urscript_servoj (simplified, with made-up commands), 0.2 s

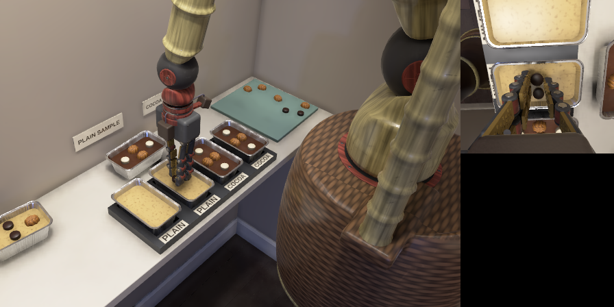R joints -15 19 50 98 0 13 -75, 451 114 81, 0 0 -100, 100 -1 0, 21. Torso joints 426. Base. Camera -101 669 796, 45 -62 -64, -77 -63 7
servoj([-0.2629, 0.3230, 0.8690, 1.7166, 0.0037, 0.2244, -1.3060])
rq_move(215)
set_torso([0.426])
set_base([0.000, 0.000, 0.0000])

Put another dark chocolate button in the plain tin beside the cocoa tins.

servoj([-0.2623, 0.3499, 0.8788, 1.6975, 0.0043, 0.2042, -1.3072])
rq_move(219)
set_base([0.000, 0.000, -0.0002])
